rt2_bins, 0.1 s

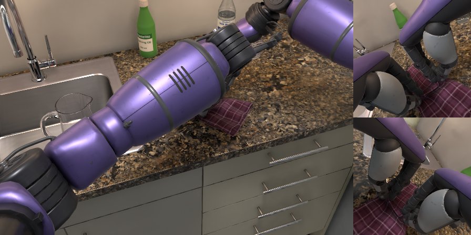R 942 -73 33, -8 7 -99, 51 86 2, 0, tips 28 70 217, 42 89 220, 11 92 218, -18 75 98, -39 74 89. L 873 -1 34, 7 -9 -99, -89 -47 -2, 0, tips 27 -71 218, 43 -92 221, 11 -96 218, -18 -75 98, -39 -74 89. Camera 113 202 713, 73 -13 -67, -21 -98 -4

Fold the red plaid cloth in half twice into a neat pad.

0 127 128 133 128 128 128 255 128 128 128 128 128 128 128 128 128 128 128 128 128 128 128 128 128 133 128 128 128 255 128 128 128 128 128 128 128 128 128 128 128 128 128 128 128
